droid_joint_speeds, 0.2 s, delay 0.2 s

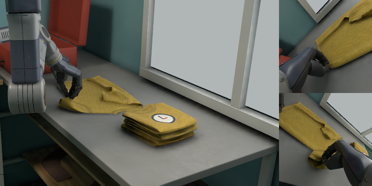R joints -84 -9 17 113 -31 -90 65, 287 4 51, -2 0 -100, 100 -3 -2, 0, tips 15 44 122, 21 54 125, 4 54 125, -13 51 122, -27 53 109. L joints 11 -21 7 116 15 -61 -22, 349 254 23, -2 0 -100, -100 3 2, 0, tips 16 -42 122, 21 -57 124, 4 -57 124, -12 -55 122, -27 -56 109. Torso joints 600. Base. Camera -205 -1252 527, 50 80 -33, 86 -51 5

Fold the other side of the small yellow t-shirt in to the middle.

[0.19, 0.22, 0.20, 0.00, 0.10, 0.00, -0.43, 1.00, 0.000, 0.000, 0.000, 0.000, 0.000, 0.000, 0.000, 0.000, 0.000, 0.000, 0.000, 0.000, -0.002, -0.009, 0.000, -0.02, 0.13, -0.03, 0.00, -0.09, -0.15, 0.07, 1.00, 0.000, 0.000, 0.000, 0.000, 0.000, 0.000, 0.000, 0.000, 0.000, 0.000, 0.000, 0.000, 0.000, 0.000, 0.000, 0.000, 0.000, 0.000, 0.00]
